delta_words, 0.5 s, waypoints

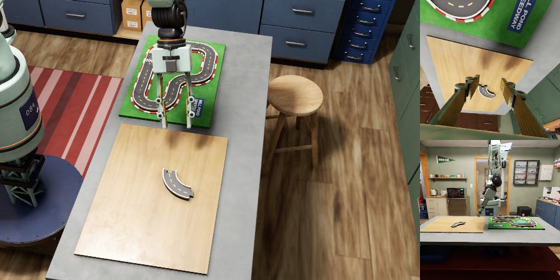R -47 1149 1121, 9 86 -50, 99 -10 0, 66. Camera 1262, 4 74 67, 100 -5 0

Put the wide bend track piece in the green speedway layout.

R left 9 down 34 near 171 tipnear 1 ccw 25 tipleft 6
